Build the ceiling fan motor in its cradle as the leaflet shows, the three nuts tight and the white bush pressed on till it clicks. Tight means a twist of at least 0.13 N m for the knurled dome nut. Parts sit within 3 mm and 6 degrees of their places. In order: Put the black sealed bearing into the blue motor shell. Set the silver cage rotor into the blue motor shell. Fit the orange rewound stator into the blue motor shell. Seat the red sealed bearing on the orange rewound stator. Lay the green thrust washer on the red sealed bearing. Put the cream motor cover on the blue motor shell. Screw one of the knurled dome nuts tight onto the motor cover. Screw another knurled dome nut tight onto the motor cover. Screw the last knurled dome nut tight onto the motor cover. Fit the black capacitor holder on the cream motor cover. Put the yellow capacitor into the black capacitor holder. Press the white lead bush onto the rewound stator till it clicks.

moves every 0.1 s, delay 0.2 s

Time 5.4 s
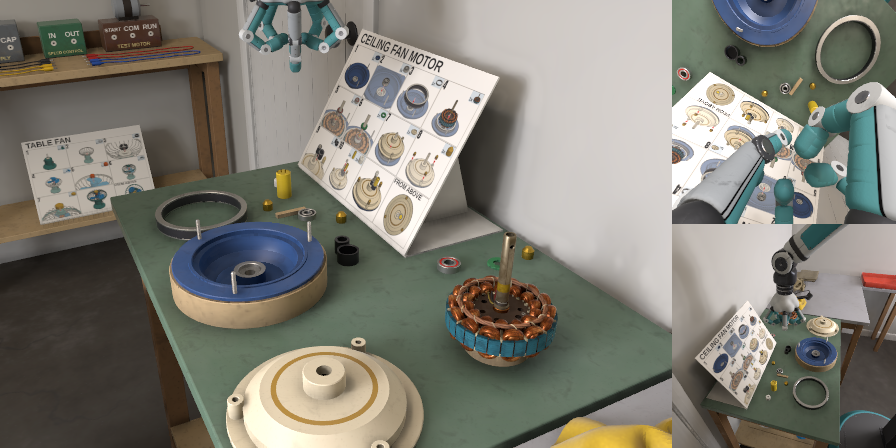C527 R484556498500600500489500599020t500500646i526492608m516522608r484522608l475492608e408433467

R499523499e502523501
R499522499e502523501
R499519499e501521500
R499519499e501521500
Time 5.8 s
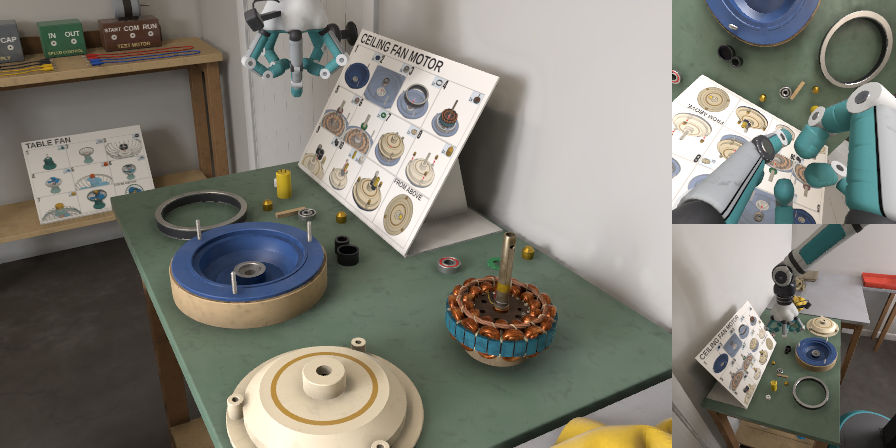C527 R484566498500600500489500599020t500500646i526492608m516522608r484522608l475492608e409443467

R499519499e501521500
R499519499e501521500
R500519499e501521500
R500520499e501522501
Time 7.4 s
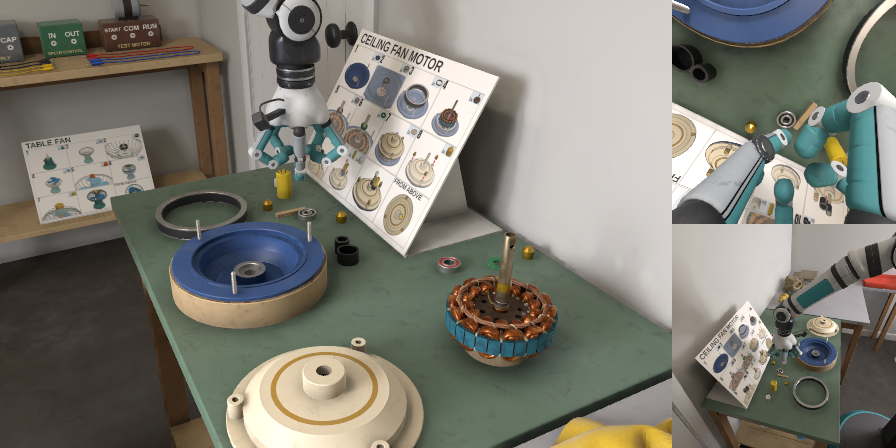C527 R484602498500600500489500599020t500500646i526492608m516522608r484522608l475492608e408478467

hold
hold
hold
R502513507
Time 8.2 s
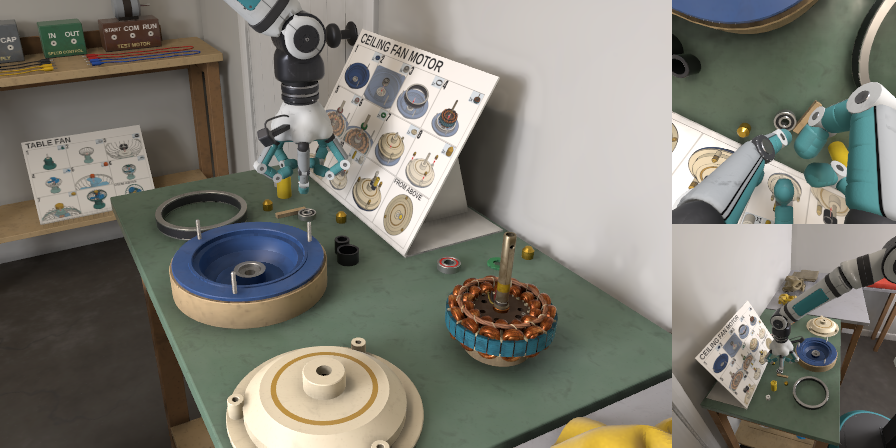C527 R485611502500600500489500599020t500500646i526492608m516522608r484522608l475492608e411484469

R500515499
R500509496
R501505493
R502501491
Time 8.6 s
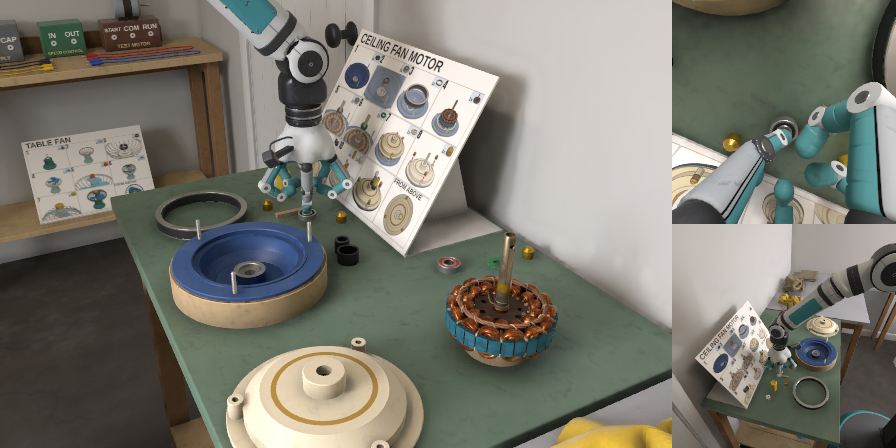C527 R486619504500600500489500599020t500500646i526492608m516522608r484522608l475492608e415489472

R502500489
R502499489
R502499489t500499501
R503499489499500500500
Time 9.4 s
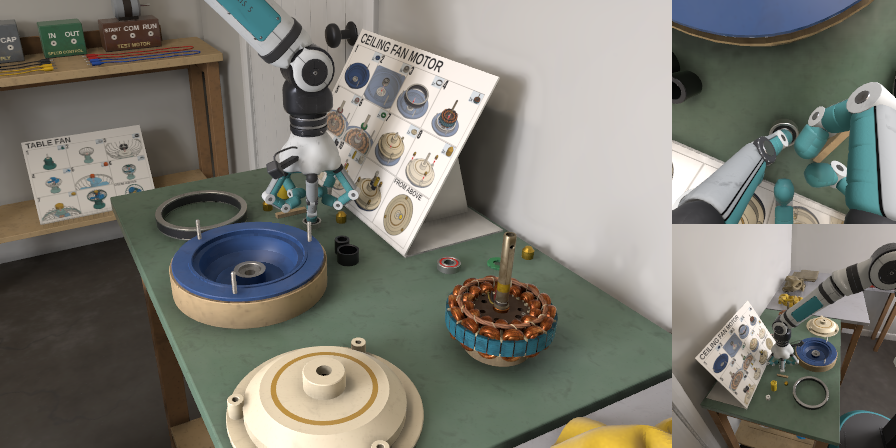C527 R488620495500600500489500599020t500501646i526492608m516522608r484522608l475492608e417490469

R501492495
R500485497
R500478499
R500474499
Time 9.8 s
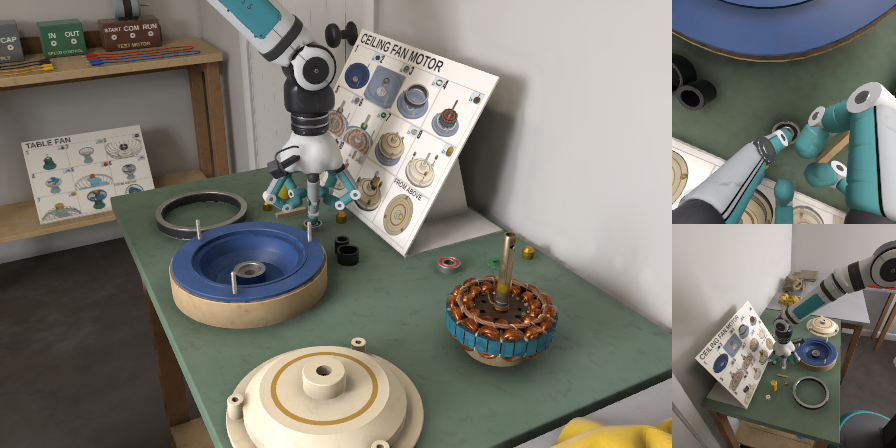C527 R489618493500600500489500599020t500500647i526492608m516522608r484522608l475492608e417489467

R500475498
R500484499
hold
hold
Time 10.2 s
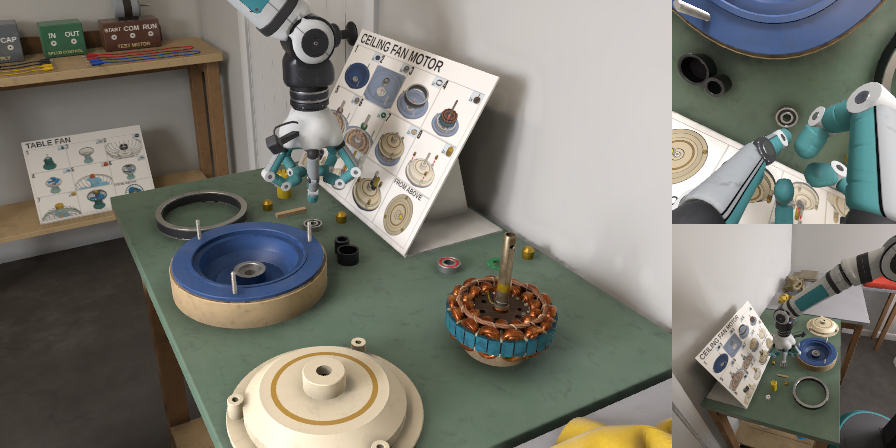C527 R489608492500600500489500599020t500500647i526492608m516522608r484522608l475492608e413484465

hold
hold
Rt500487505i503499511m502503511r498503511l496499511
Rt500457510i519494531m512516531r488516531l481494531
Rt500434506i544486538m527538538r473538538l456486538
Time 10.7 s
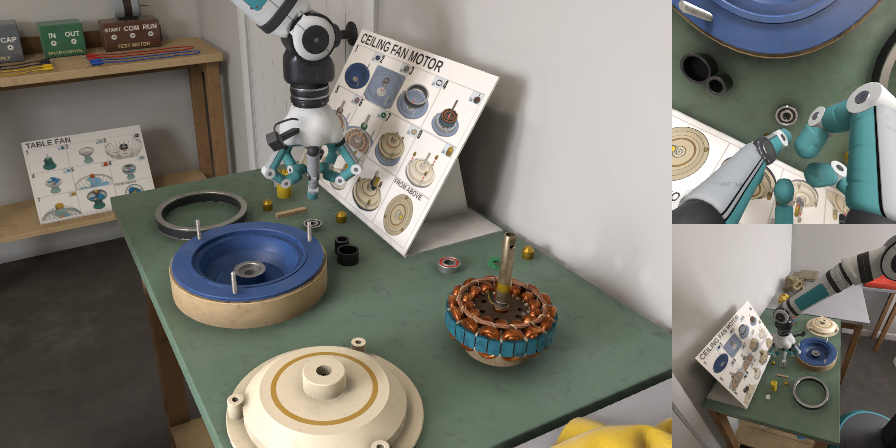C527 R489607493500600499489501599020t500500647i526492608m516522608r484522608l475492608e412483465

Rt500426495i553482526m533545526r467545526l447483526
Ri539487510m524533510r476533510l461487510
Rt500473491i522492499m514519499r486519499l477492499
Rt500491496
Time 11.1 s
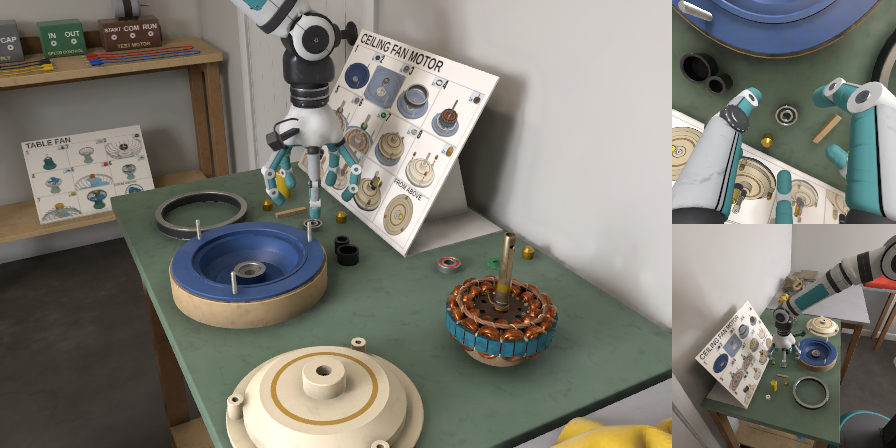C527 R489607493500600499489500599092t500449657i553483644m533545644r467545644l447483644e412483465

Ri504499499l496499499
hold
hold
R499499499500499500500t500505500i498501500m499498500r501499500l502501500
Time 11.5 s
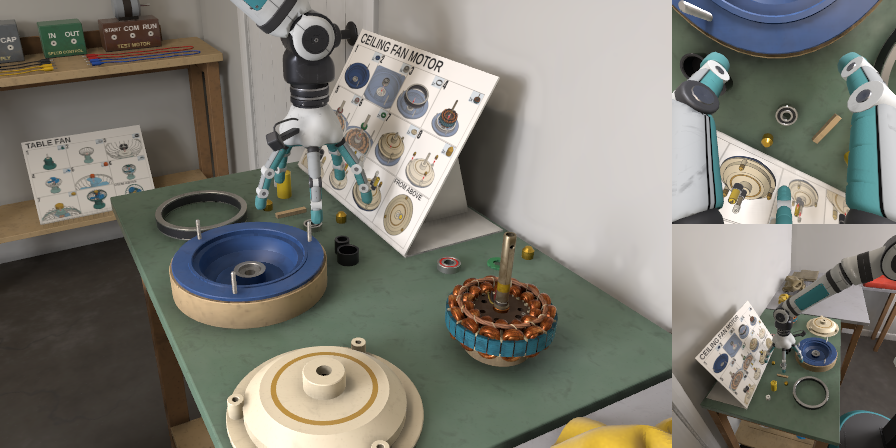C527 R489607493500600499489500599158t500410647i585472647m553572647r448572647l415472647e412483465

Rt500509500i495502500m497496500r503496500l505502500
R499498500501499500500t500511500i492503500m495493500r505493500l508502500
R499498501501498500500t500510500i490503500m494492500r506492500l509503500
Rt500507500i490503500m494491500r506491500l510503500
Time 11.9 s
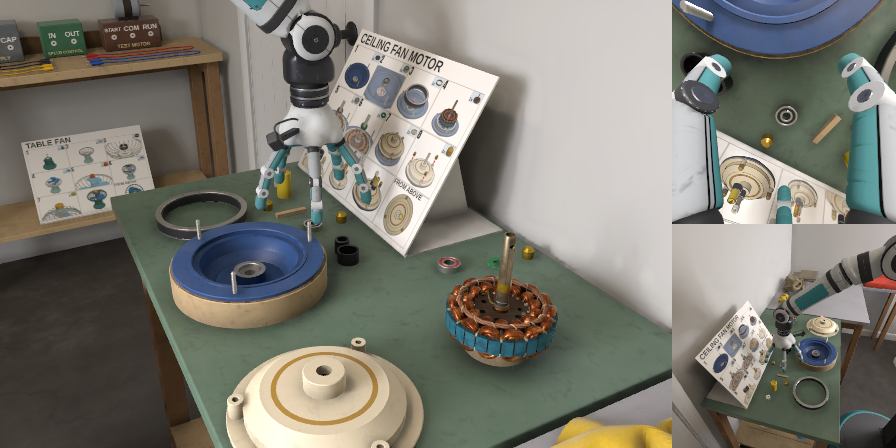C527 R489607492500600499488501599157t500415647i583473647m551570647r449571647l417473647e412483465

R499499500500499500500t500506500i490503500m494491500r506491500l510503500
R499499500500499500500t500504500i490503500m494491500r506491500l510503500
R499499500500499500500t500505500i490503500m493491500r506491500l510503500
R499498500500499500500t500506500i490503500m493491500r506491500l510503500
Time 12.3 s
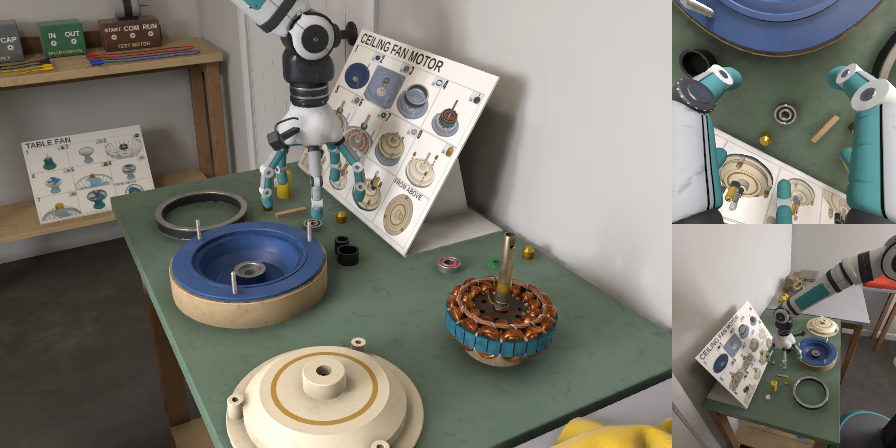C527 R489607493500600500486500599133t500426647i571477647m544560647r456560647l429477647e412483465

R499498500500499500500t500507500i490503500m493491500r507491500l510503500
R500499500500499500500t500507500i489503500m493491500r507491500l510503500
R500499499500499500500t500508500i489504500m493491500r507491500l511504500
R499499499t500508500i489504500m493491500r507491500l511504500
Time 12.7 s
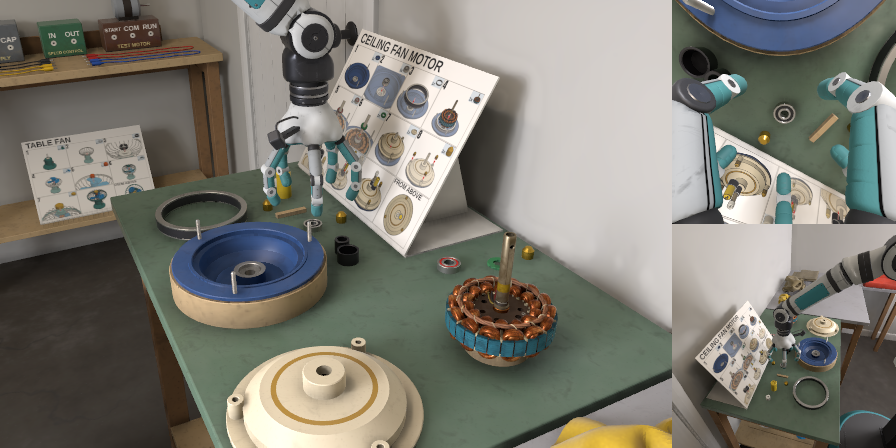C527 R489607493500600500484500599111t500433647i559481647m536549647r463550647l441481647e412483465

R499499500500499500500t500509500i489504500m493491500r507491500l511504500
R499499500t500509500i489504500m493490500r507490500l511504500
Rt500509500i489504500m493490500r507490500l511504500
R499498499501499499500t500510500i488504500m493490500r507490500l512504500
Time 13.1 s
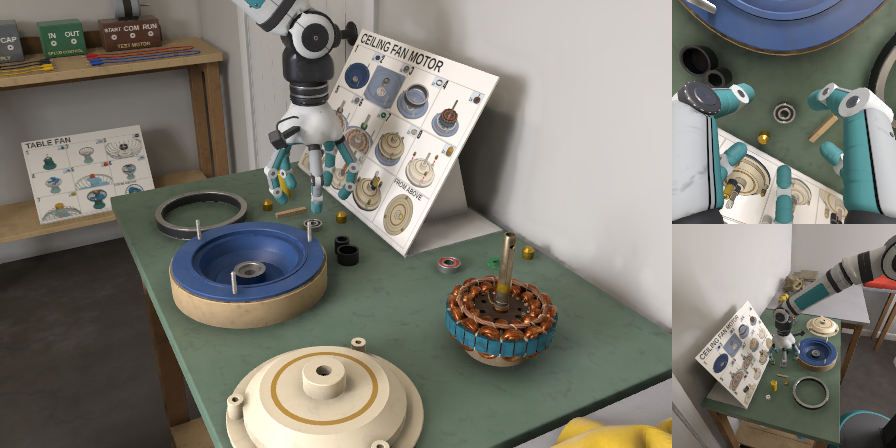C527 R489607493500600500483500599090t500441647i548485647m529540647r470541647l451484647e412483466

Rt500511500i489503500m497495500r504495500l511503500
Rt500511499i494502499m496495499r504495499l506502499
Rt500511499i496501499r503496499l505501499
R500500500t500511500
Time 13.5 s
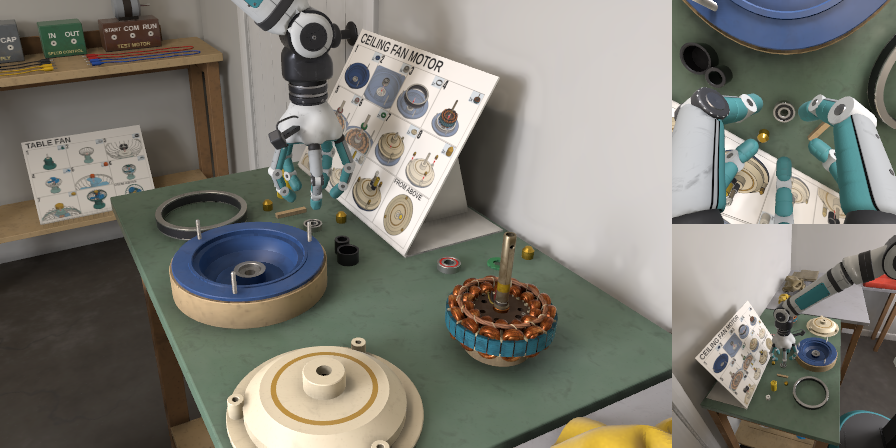C527 R489606494500600501482499598061t500455647i533489647m521528647r479529647l466489647e412483465

Rt500507498i487504496m493490496r507490496l513504496
Rt500499500i499500500m500499500r500499500l501500500
R499501499t500500501m501501501r499501501
R499513499t500505499i497501499m497496499r503496499l503501499
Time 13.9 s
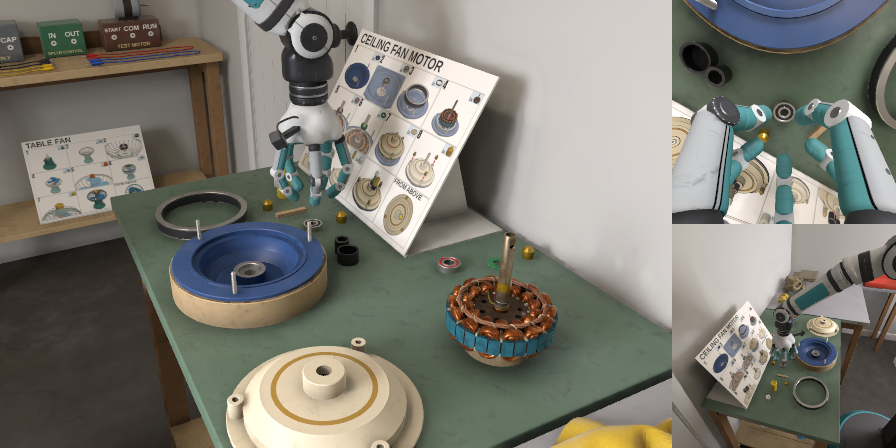C527 R489607494500600501482499598045t500468646i528491646m517524646r483524646l472491646e412483465

R499525499499500501500t500516494i482506491m488484491r512484491l518506491
R499527500t500501500i503499501m501502501r499502501l497499501
R499523500m505507503r495507503
R498518499
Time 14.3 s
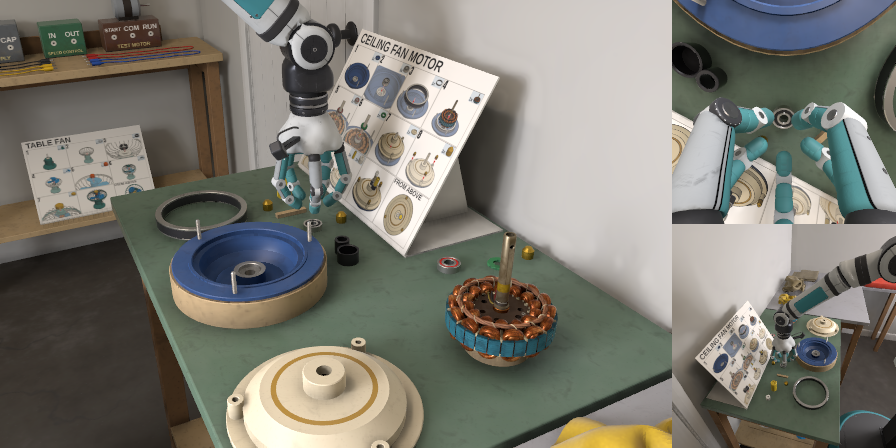C527 R489613494499600500482500598032t500473644i521493644m513518644r487518644l479493644e414486466

R499513499i506498502
R499506499
hold
hold
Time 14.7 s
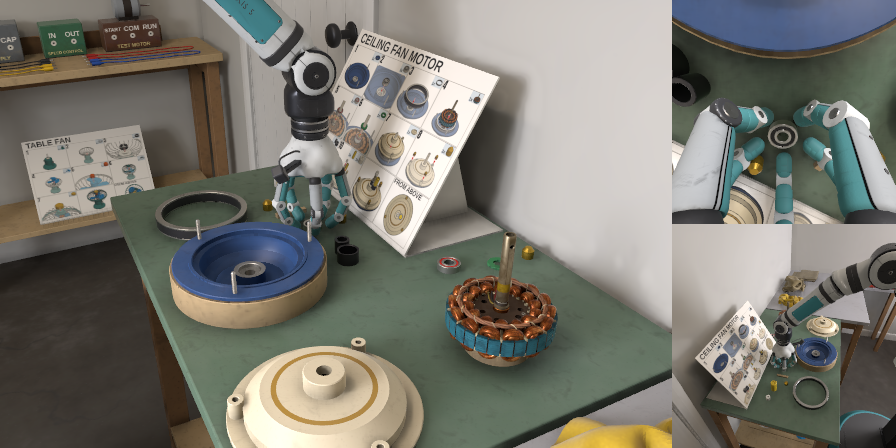C527 R489621494499600500482500598044t500469646i529491646m518524646r482524647l471490646e418490468

hold
Rt500503500i497501500m498497500r502498500l503501500
Rt500505500i495502500m497496500r503496500l504502500
hold
Rt500505500i495502500m497496500r503496500l505502500
Rt500505500i495502500m497496500r503496500l505501500
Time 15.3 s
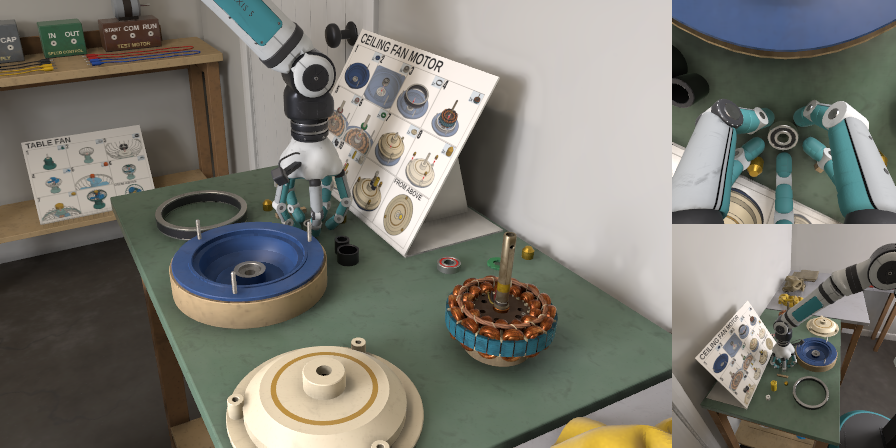C527 R489621494500600500482500598041t500471646i527491647m517523647r483523647l472491647e418490468

Rt500505500i495501500m497496500r503496500l505501500
Rt500505500i495501500m497496500r503496500l505501500
Rt500501500i495502500m497496500r501498500l505502500
Rt500502498i496501498m498497498r502497498l503501498
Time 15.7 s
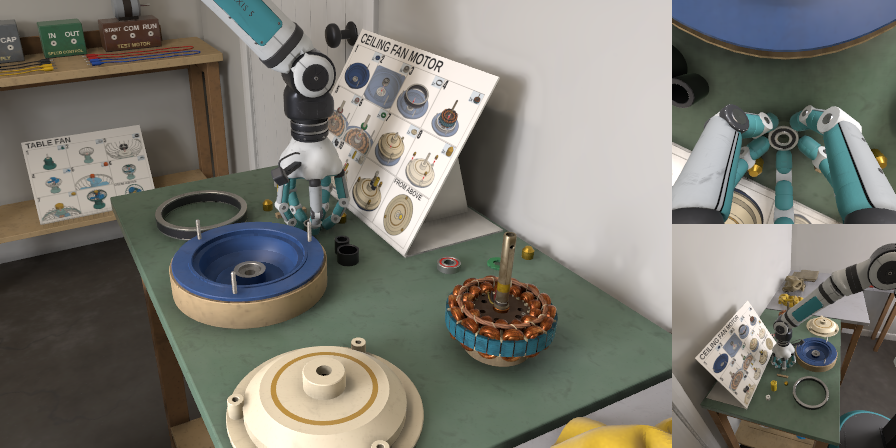C527 R489621494499600500482500598031t500477647i523493647m514519647r486519647l477493647e418490468

Rt500505497i492502496m496494496r505493496l507502496
Rt500507497i490503495m495492495r506492495l509503495
Ri491503495
hold
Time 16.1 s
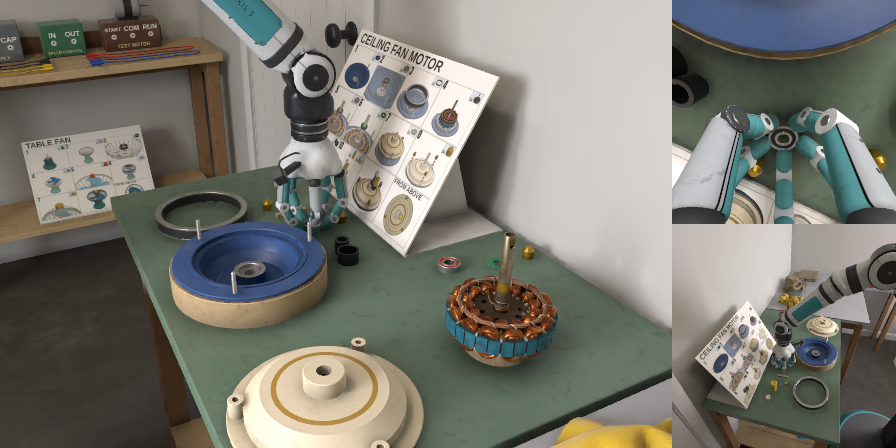C527 R489621494499600500482500598027t500478646i521493647m512517646r487518646l479493646e418490468

R500498500
R500494500
R499488499
R499483499
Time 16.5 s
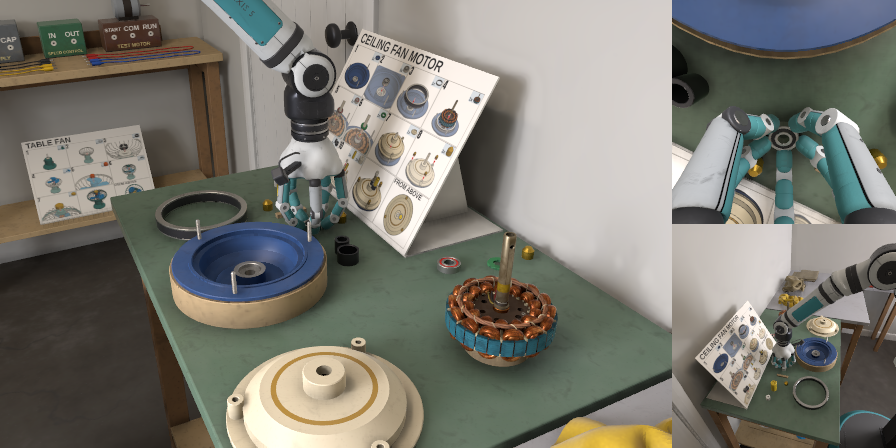C527 R489621494499600500482500598027t500479646i520494646m512517646r488518646l479493646e418490468

R500485499
R500492499
hold
hold
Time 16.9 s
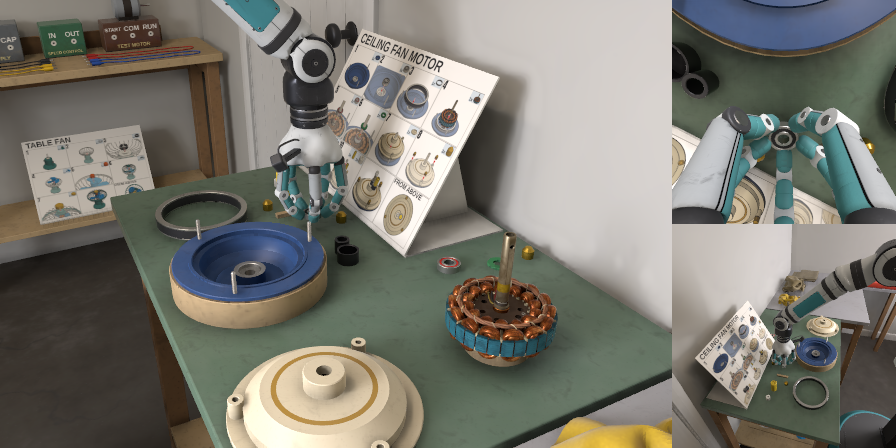C527 R489616494499600500482500598027t500479646i520494646m512517646r488518646l479493646e416487467

R494485488500502500500
R487471474500504500500
R480469461500506500500
R476475453500507500500
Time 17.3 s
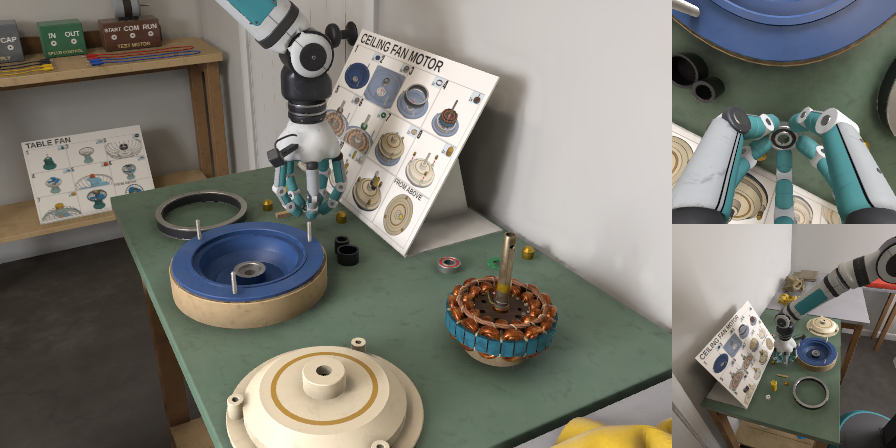C527 R487611490499600500484500599027t500479646i520494646m512517646r488518646l479493646e414485466

R474479448500507500500
R473482447499507501500
R473486448499507501500
R475492451499506500500t500506497m495493496r504492496
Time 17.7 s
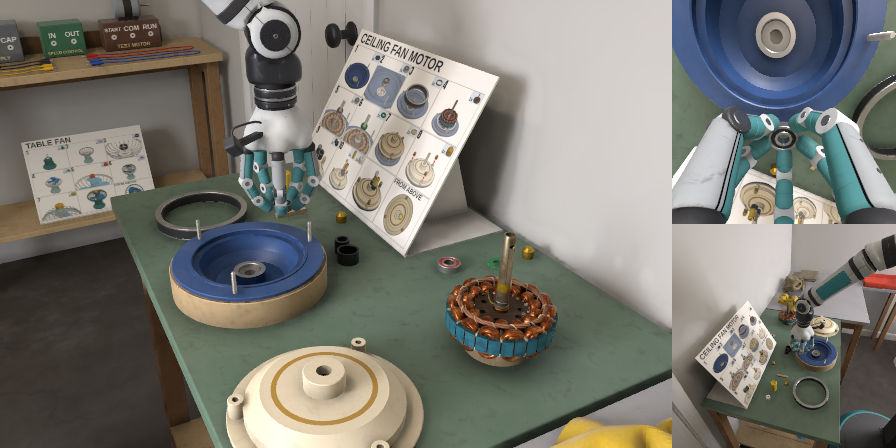C527 R477601469500600500494500600027t500479646i520494646m512517646r488518646l479493646e403472455

R482508465499505500500
R491523482
R497529493500501501500
R498525497
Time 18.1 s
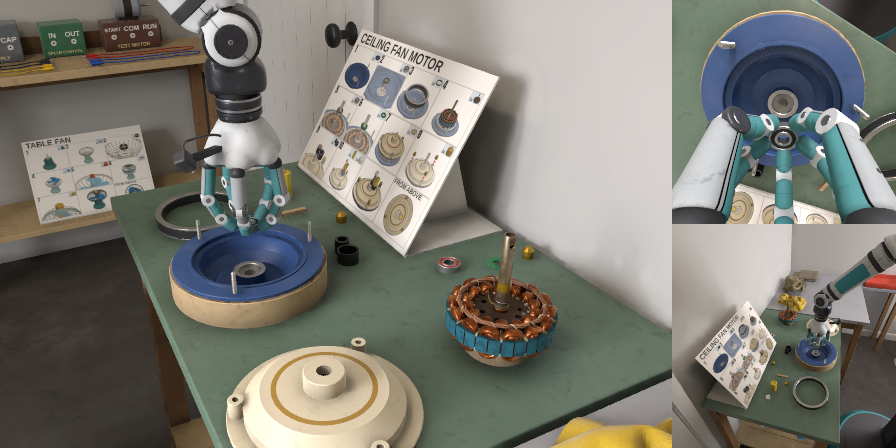C527 R469600453500600500502500600026t500479646i520494646m512517646r487517646l479493646e395467447

R499514499
R499504500
hold
hold
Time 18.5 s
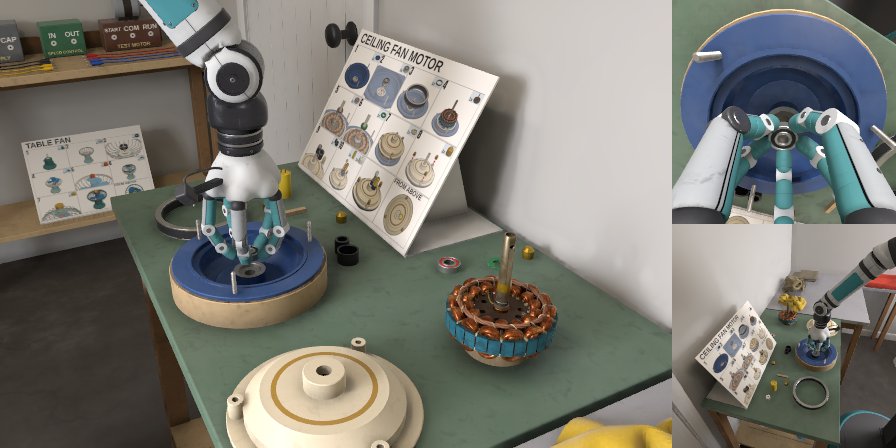C527 R468610451499600500503500600026t500479646i520494646m512517646r487517646l479493646e402471447

hold
hold
R499499500
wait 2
Ri492502496
hold
R499500500
R499506499
R499512499499500500500
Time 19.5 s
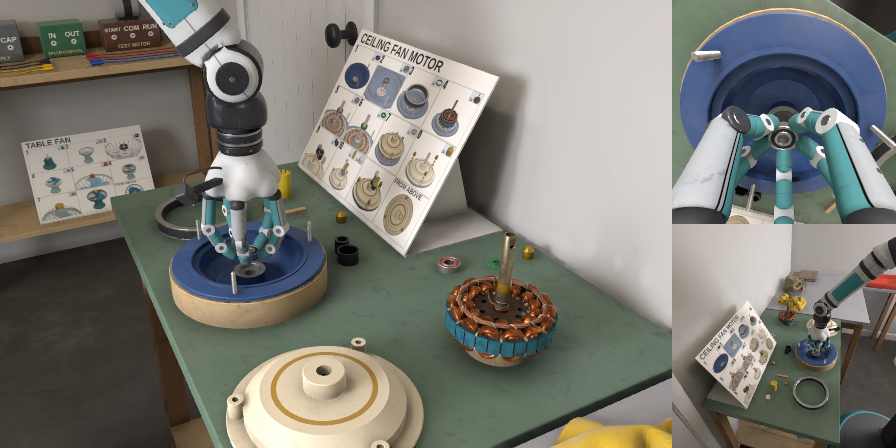C527 R468610451499600500503501600026t500479646i520494646m512517646r487517646l479493646e402471447

R499512498
R499509499
R499504499500500499500
hold
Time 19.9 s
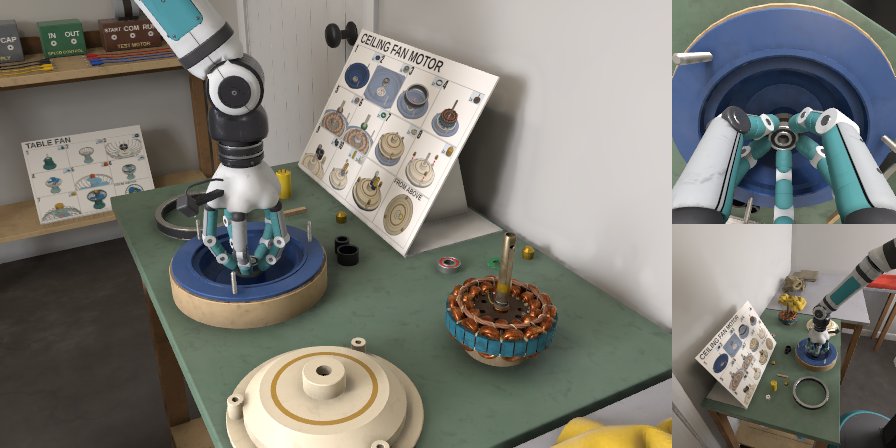C527 R468615451499600499503501600026t500479646i520494646m512517646r487517646l479493646e404473447

hold
Rt500505498i494501497m496495497r503494497l507503497
Rt500502499i498500499m499498499r501498499l502501499
Rt500499500i501500500m500501500r500501500l499500500
hold
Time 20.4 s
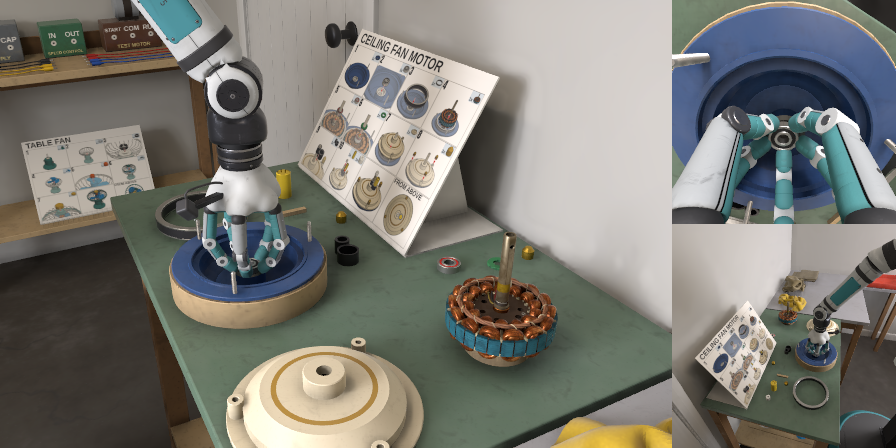C527 R468615451500600499503501600026t500478646i520493646m512517646r487517646l479493646e405473447

Rt500499500i501500500m501501500r499501500l499500500
Ri501500500m501501500r499501500l499500500
Rt500497500i503499500m502503500r498503500l497499500
Rt500495499i506498500m504506500r496505500l495499499
Rt500496500i507498500m505507501r495506501l496499500
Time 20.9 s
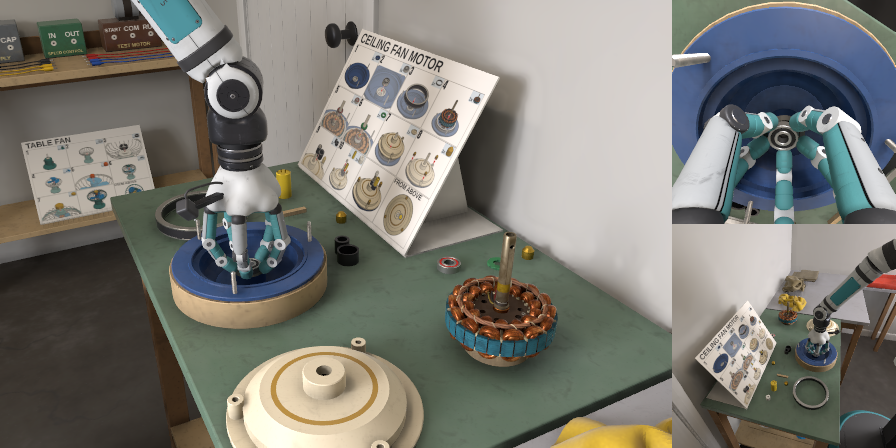C527 R468615451500600499503501600029t500476647i522493646m513518646r487518646l477492647e405473447

Rm505506501r496506501
Ri502499500m502502500r499501500
R499494500i499500500m500499500
R499488500
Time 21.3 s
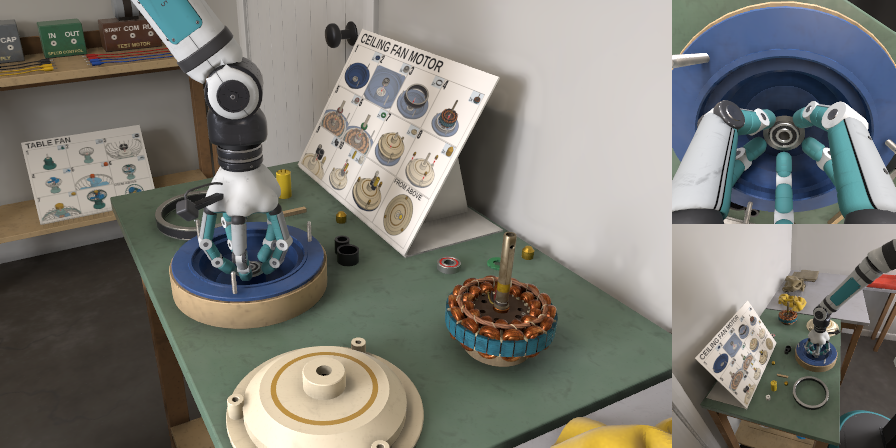C527 R468616451500600499503501600042t500472647i528491646m517524646r483524646l473491646e405473447

R499481500501500500500r501499500
R499477499
R499478499
R499482499
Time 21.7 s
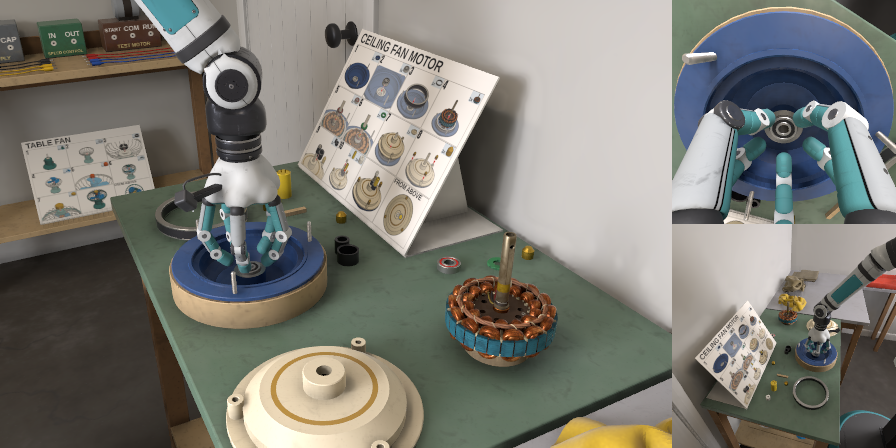C527 R468611451500600499503501600041t500472647i527491646m517523646r483524646l473491647e402471447

R500490500
hold
hold
R499499499
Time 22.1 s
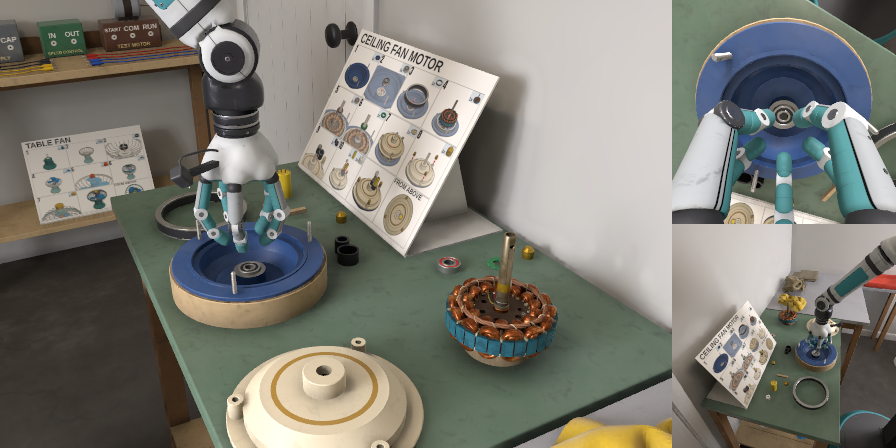C527 R468604451500600499503501600041t500472647i527491646m517523646r483523646l473491647e397468446

hold
hold
R496497507501499499500t500496500i504499500m502503500r498503500l497499500
R492494515501498499500t500493500i507498500m504506500r496506500l493498500
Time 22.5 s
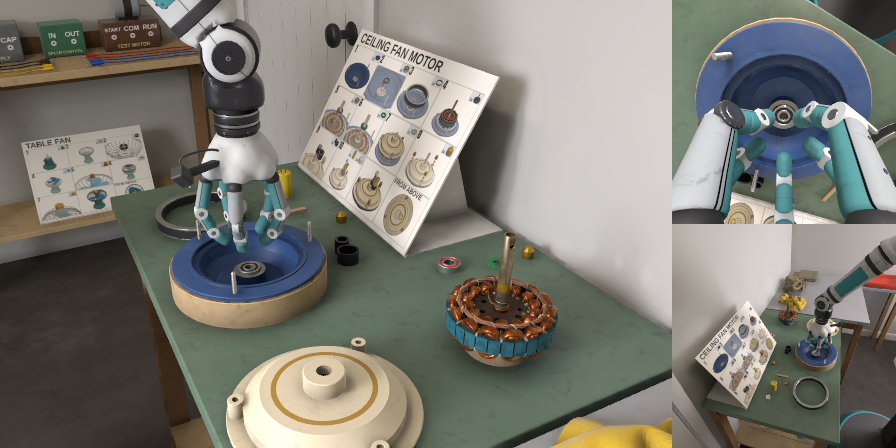C527 R468604451500600499503501600041t500472647i527491646m517523646r483523646l473491647e397468446

R488492520500497500500t500490500i510497500m506508500r494508500l490497500
R486492524500497500500t500489500i511496500m506509500r493509500l489496500
R486492526500497500500t500489500i511496500m507510500r493510500l489496500
R485493527500496500500t500489500i511496500m507510500r493510500l489496500
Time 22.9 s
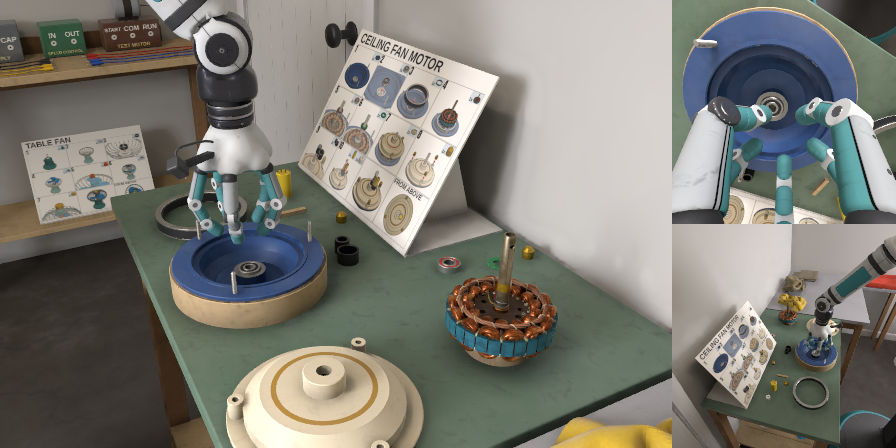C527 R466602455500600500501500600049t500467647i531490646m519526646r481526646l469490647e394466448

R485494528501496500500t500489500i511496500m507510500r493510500l488496500
R484494528501496500500t500489500i512496500m507510500r493510500l488496500
R484495528500496500500t500488500i512496500m507510500r493510500l488496500
R484496528500496500500t500488500i512497500m507510500r493510500l489496500
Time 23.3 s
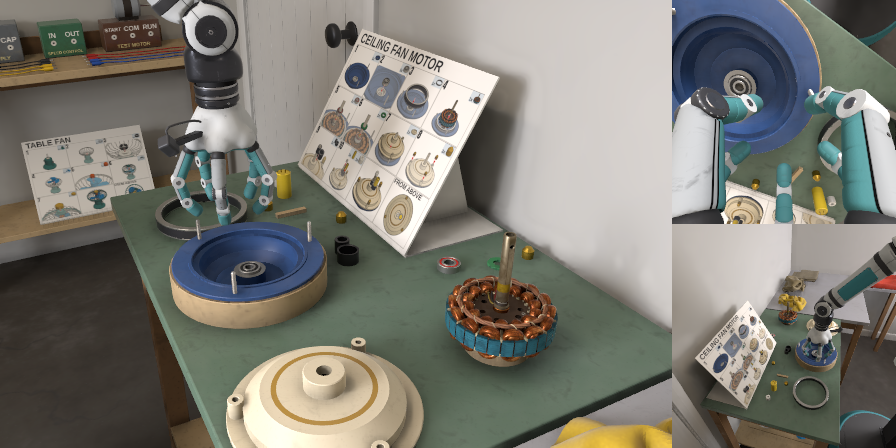C527 R458599468501600500494500600080t500452647i545485646m528539646r472539646l455485647e389463452

R484498528501496501500t500488500i511497500m507510500r493510500l489497500
R485498529501496501500t500489500i511497500m507510500r493510500l489497500
R484499529501497500500t500489500i511496500m507510500r493509500l488497500
R484499528501497500500t500489500i512496500m507509500r493509500l488496500
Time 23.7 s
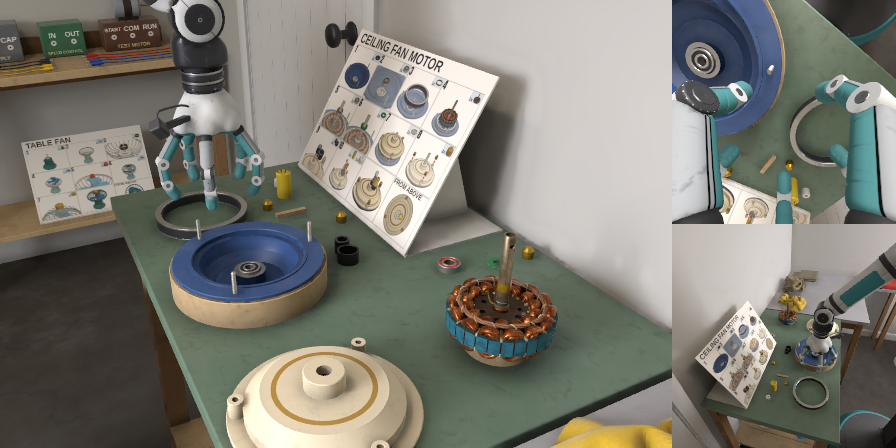C527 R452598479501600499489501599105t500439647i557481646m536549647r465549647l443481647e385462456

R485500527501496500500t500489500i512496500m507509500r493509500l489496500
R486502525501496500500t500488500i511496500m507509500r493510500l489496500
R487505521500497500500t500489500i511496500m507509500r493510500l489496500
R489506517500498500500t500490500i509497500m506508500r494508500l491497500
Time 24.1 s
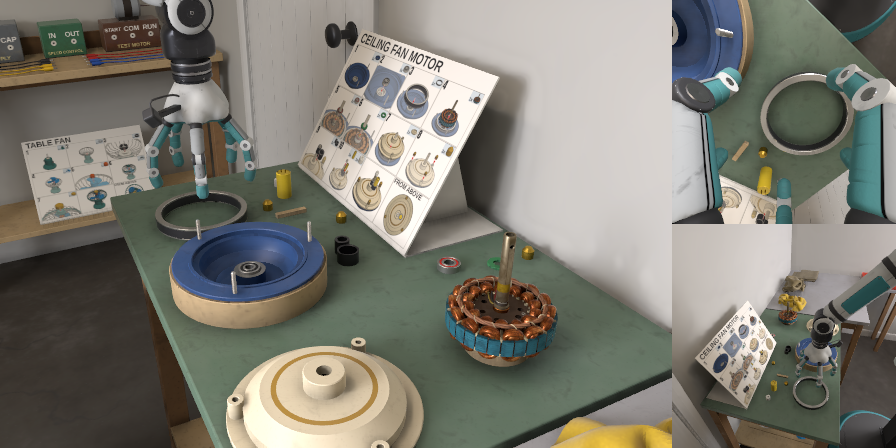C527 R445598494501600500483500599137t500423647i573476647m545562647r455562647l427476647e382462460

R493506512501498500500t500495500
R495505508m501502500
hold
hold
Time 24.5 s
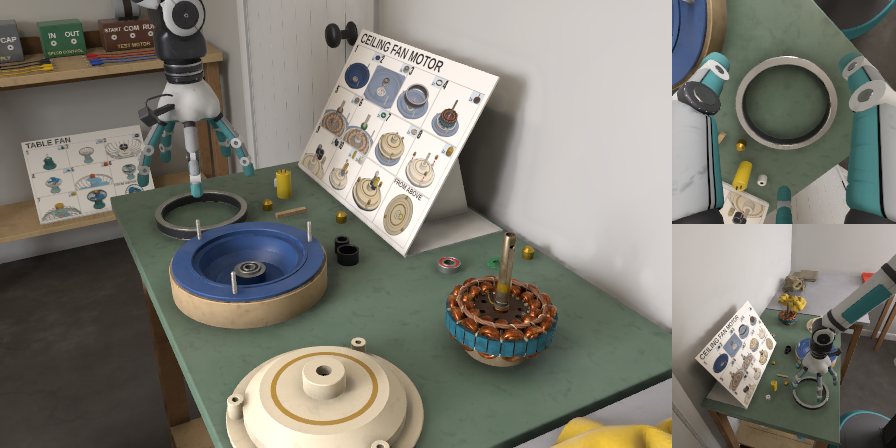C527 R440601502501600500479500598158t500410647i585472647m553573647r447573647l415472647e382463464

R499499499
hold
R500502499500499500500
R501515498
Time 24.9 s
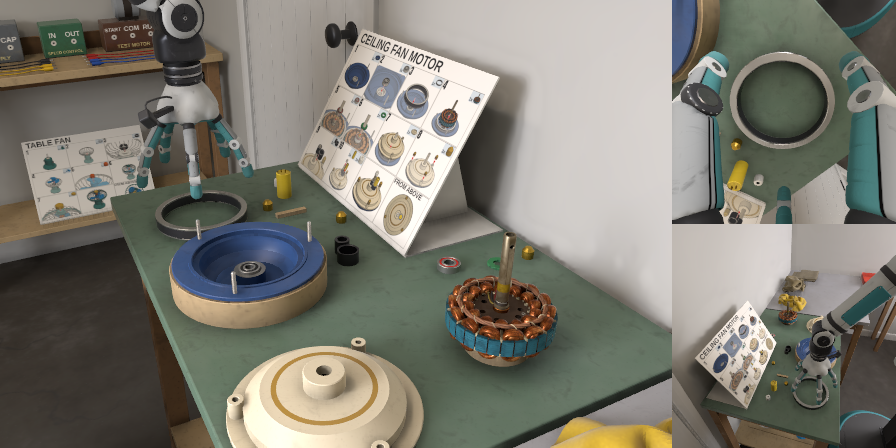C527 R440601503501600501479500598158t500410647i586472647m553573647r447573647l415472647e382463465

R501529498500500501500
R501535498500500501500
R501532498
R500524498
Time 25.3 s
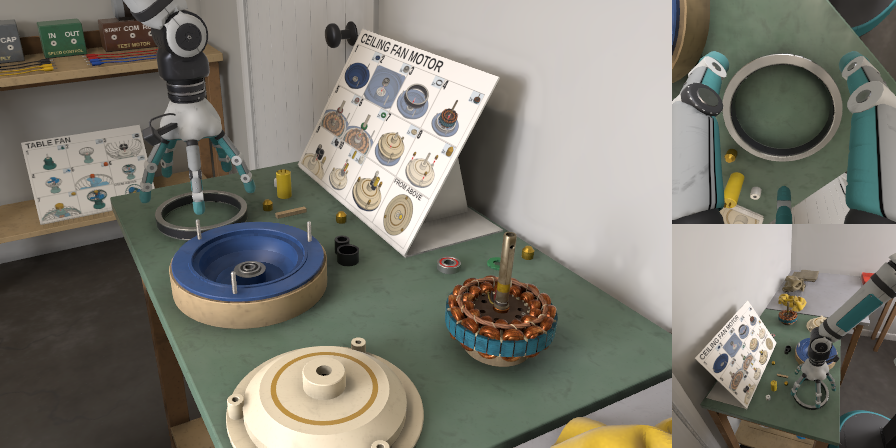C527 R440610503499600500478500598158t500410647i586472647m553573647r447573647l415472647e387466467

R499515499
R499507499
R500502499
hold
